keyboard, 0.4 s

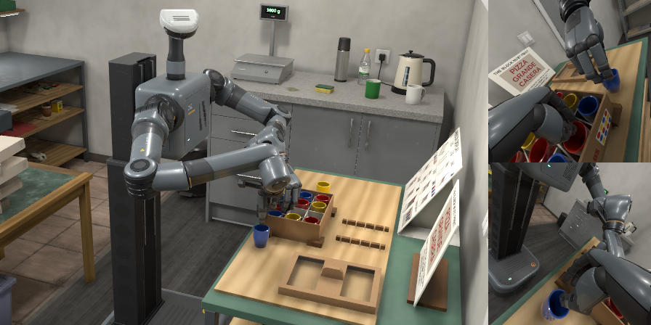R 90 781 1507, -6 100 4, 6 -4 100, 21, tips 17 28 123, 25 66 125, 6 65 124, -13 40 66. L 165 802 1622, 0 99 -12, -57 10 82, 0, tips 16 -40 123, 24 -54 124, 6 -51 124, -14 -42 56. Base. Camera 878, 2 37 93, 100 -5 0

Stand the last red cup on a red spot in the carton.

R> f22 l1 x11 thumb 0 2 0 index 0 -6 0 middle 0 -3 0 L> thumb -1 9 2 index 0 -7 1 middle 0 -6 1
